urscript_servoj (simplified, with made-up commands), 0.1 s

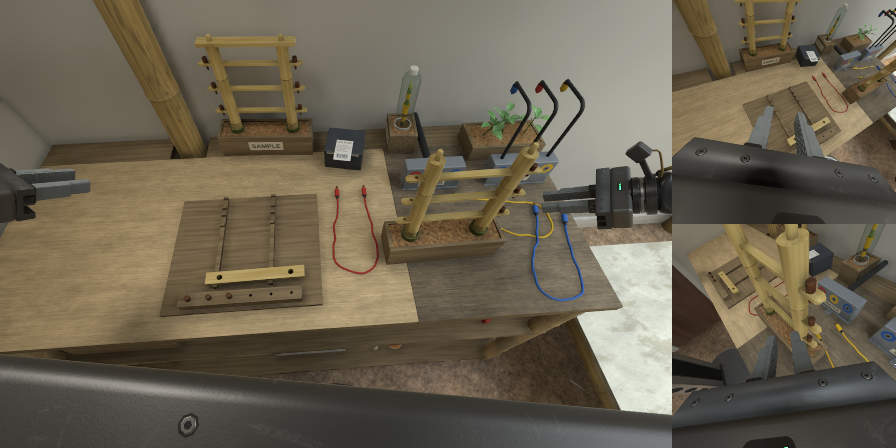R joints 79 69 -105 86 -26 38 -130, 540 -389 276, 27 76 -59, 94 -33 0, 20. L joints 90 105 -97 130 -33 0 -95, 424 454 396, 69 -38 -62, -48 -88 0, 31. Torso joints 913. Base. Head 5 57. Camera 120 6 796, 54 4 -84, 8 -100 0
right: servoj([1.3819, 1.2006, -1.8327, 1.5095, -0.4581, 0.6658, -2.2650])
right: rq_move(209)
left: servoj([1.5793, 1.8249, -1.6921, 2.2720, -0.5810, -0.0028, -1.6596])
left: rq_move(184)
set_torso([0.913])
set_base([0.000, 0.000, 0.0000])
set_head([0.0809, 0.9987])

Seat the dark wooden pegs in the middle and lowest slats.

right: servoj([1.3717, 1.1673, -1.8318, 1.4613, -0.4519, 0.6818, -2.2668])
left: servoj([1.5790, 1.8223, -1.6928, 2.2699, -0.5808, -0.0030, -1.6593])
